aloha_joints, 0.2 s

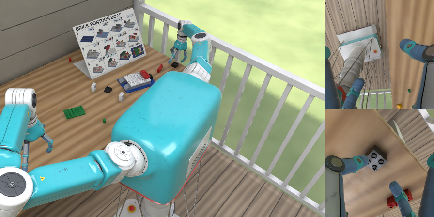R joints 38 83 -53 35 -70 80 -34, 339 -764 57, 1 10 -99, -99 15 1, 45, tips 0 -29 123, 92 0 112, 0 29 123, -91 0 113. L joints 114 95 -89 128 -62 91 83, 331 331 301, 1 0 -100, 87 49 0, 73, tips 0 43 123, 94 0 111, 0 -43 123, -93 0 111. Torso joints 392. Base. Camera -287 727 1134, 30 -66 -68, -86 -50 10
[1.988, 1.663, -1.549, 2.228, -1.088, 1.581, 1.455, 0.58, 0.000, 0.043, 0.123, 0.094, 0.000, 0.111, 0.000, -0.043, 0.123, -0.093, 0.000, 0.111, 0.662, 1.453, -0.929, 0.611, -1.230, 1.399, -0.602, 0.36, 0.000, -0.029, 0.123, 0.092, 0.000, 0.112, 0.000, 0.029, 0.123, -0.091, 0.000, 0.113, 0.392, 0.000, 0.000, 0.000]

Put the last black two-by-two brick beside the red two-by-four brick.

[1.987, 1.661, -1.549, 2.227, -1.089, 1.581, 1.455, 0.58, 0.000, 0.043, 0.123, 0.097, 0.000, 0.108, 0.000, -0.043, 0.123, -0.096, 0.000, 0.108, 0.665, 1.435, -0.933, 0.612, -1.239, 1.381, -0.595, 0.36, 0.000, -0.029, 0.123, 0.096, 0.000, 0.108, 0.000, 0.029, 0.123, -0.094, 0.000, 0.110, 0.392, 0.000, 0.000, 0.000]
